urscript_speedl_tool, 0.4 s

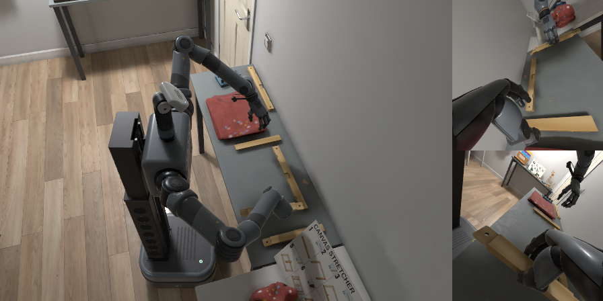R 210 1494 803, 1 100 0, -18 0 98, 29, tips 17 24 123, 26 70 125, 6 69 124, -14 69 122. L 179 1410 1257, 0 100 0, -70 0 71, 56, tips 17 -11 124, 27 -82 125, 6 -83 125, -16 -83 121. Base. Camera 1575, 1 79 61, 100 -2 0

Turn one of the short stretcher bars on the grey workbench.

speedl(in_tool([0.021, 0.003, 0.096, 0.01, 0.00, -0.22]), a=5) # right
rq_move(216) # right
set_thumb([0.000, 0.000, 0.000]) # right
set_index([0.000, 0.000, 0.000]) # right
set_middle([0.000, 0.000, 0.000]) # right
set_ring([0.000, 0.000, 0.000]) # right
speedl(in_tool([0.000, 0.000, 0.000, 0.00, 0.00, 0.00]), a=5) # left
rq_move(107) # left
set_thumb([0.000, 0.000, 0.000]) # left
set_index([0.000, 0.000, 0.000]) # left
set_middle([0.000, 0.000, 0.000]) # left
set_ring([0.000, 0.000, 0.000]) # left
set_base([0.000, 0.000, 0.000])
